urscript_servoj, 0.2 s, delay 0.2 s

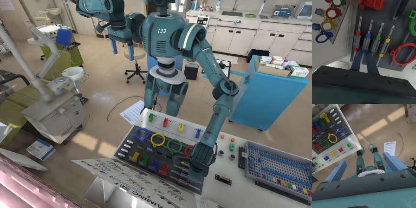R joints 118 17 -86 101 -61 96 -94, 352 -4 1228, 0 0 -100, 0 -100 0, 110. L joints 54 56 -60 54 75 -77 -80, 496 524 866, 1 0 -100, -97 -26 -1, 19. Torso joints 473. Base. Camera 780 549 1533, -57 -46 -69, -63 78 0
servoj([2.0656, 0.2940, -1.5026, 1.7545, -1.0634, 1.6812, -1.6352]) # right
rq_move(0) # right
servoj([0.9362, 0.9773, -1.0550, 0.9409, 1.3131, -1.3439, -1.4047]) # left
rq_move(212) # left
set_torso([0.473])
set_base([0.000, 0.000, 0.0000])

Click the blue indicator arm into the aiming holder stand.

servoj([0.9161, 0.9378, -1.0558, 0.8762, 1.3070, -1.3036, -1.4333]) # left
